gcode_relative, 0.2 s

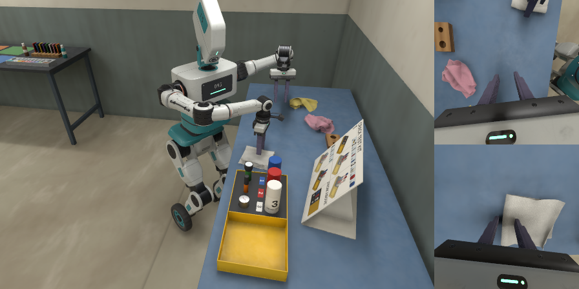R 435 38 14, 0 0 -100, 47 -88 1, 45. L 325 294 168, 10 -9 -99, -64 -77 0, 42. Base. Camera 1243 -895 888, -64 52 -57, 64 77 -1

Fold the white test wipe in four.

T1 G91 G1 X0.0 Y0.0 Z0.0 A0.0 B0.0 C0.0 S33.1
